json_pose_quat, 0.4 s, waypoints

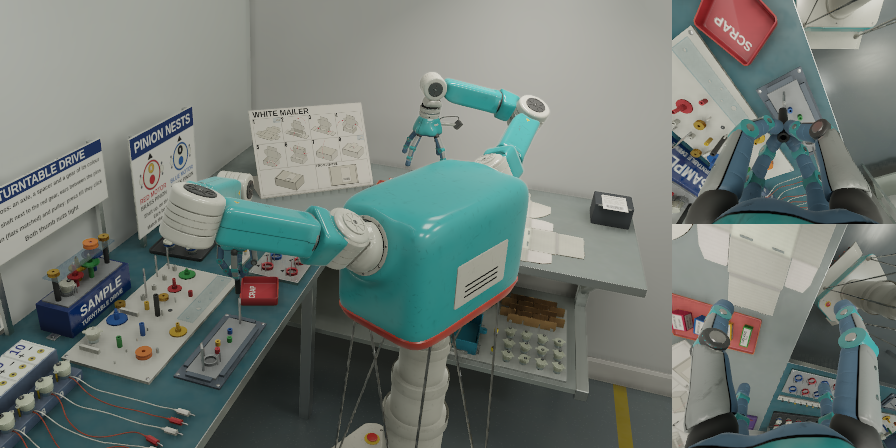R 341 -375 243, 1 1 -100, 0 100 1, 126, tips 0 -73 123, 72 0 123, 0 72 123, -72 0 123. L 303 339 147, 0 -1 -100, -70 -71 1, 6, tips 0 9 122, 10 0 122, 0 -10 122, -10 0 122. Base. Camera -705 1066 925, 62 -64 -46, -70 -71 5
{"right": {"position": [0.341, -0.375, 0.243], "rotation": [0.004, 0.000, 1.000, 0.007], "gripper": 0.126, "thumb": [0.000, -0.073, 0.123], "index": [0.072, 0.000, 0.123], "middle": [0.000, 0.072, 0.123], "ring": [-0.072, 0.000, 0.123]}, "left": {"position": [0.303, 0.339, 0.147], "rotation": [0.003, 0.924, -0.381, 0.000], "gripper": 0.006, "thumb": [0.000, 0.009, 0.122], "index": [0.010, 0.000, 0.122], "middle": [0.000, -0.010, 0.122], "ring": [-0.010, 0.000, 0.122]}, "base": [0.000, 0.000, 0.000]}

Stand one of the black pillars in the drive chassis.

{"right": {"position": [0.340, -0.374, 0.243]}, "left": {"position": [0.301, 0.336, 0.114], "rotation": [0.001, 0.924, -0.381, -0.010], "gripper": 0.000, "thumb": [0.000, -0.005, 0.112], "index": [-0.010, 0.000, 0.108], "middle": [0.000, 0.011, 0.107], "ring": [0.012, 0.000, 0.108]}}
